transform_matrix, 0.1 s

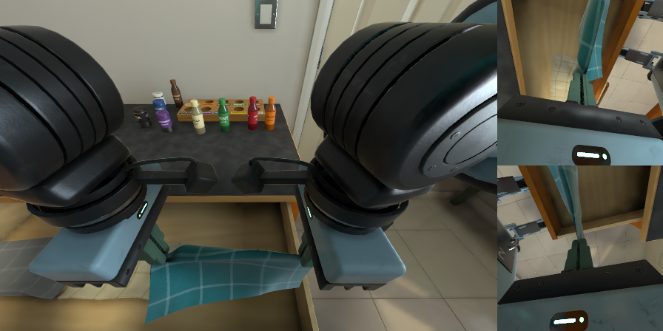R 323 -82 944, -1 -1 -100, 100 0 -1, 2. L 325 128 942, 0 1 -100, -100 0 0, 3. Base. Head 0 42. Camera 235 0 1188, 74 0 -67, 0 -100 0
right matrix: 0.002 1.000 -0.013 0.323 1.000 -0.002 -0.006 -0.082 -0.006 -0.013 -1.000 0.944; gripper: 0.002
left matrix: 0.003 -1.000 -0.002 0.325 -1.000 -0.003 0.005 0.128 -0.005 0.002 -1.000 0.942; gripper: 0.003
base: 0.000 0.000 0.000
head: 0.003 0.733

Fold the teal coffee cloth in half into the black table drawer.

right matrix: 0.001 1.000 -0.014 0.314 1.000 -0.001 -0.006 -0.082 -0.006 -0.014 -1.000 0.925; gripper: 0.000
left matrix: 0.003 -1.000 -0.004 0.316 -1.000 -0.003 0.006 0.128 -0.006 0.004 -1.000 0.923; gripper: 0.000
